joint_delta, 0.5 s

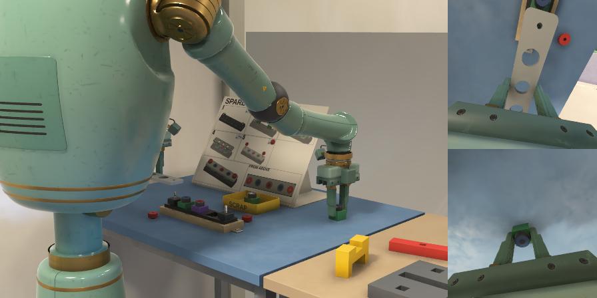R joints 48 12 24 31 144 91 -110, 529 -421 24, 0 0 -100, 87 -50 0, 31. L joints 48 13 -59 75 80 -113 -28, 474 88 91, -1 0 -100, -92 40 1, 45. Torso joints 423. Base. Camera -1105 -790 496, 91 38 -18, 38 -92 -1

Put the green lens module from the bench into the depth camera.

R457491471647471642441469 L500500500501500499501490
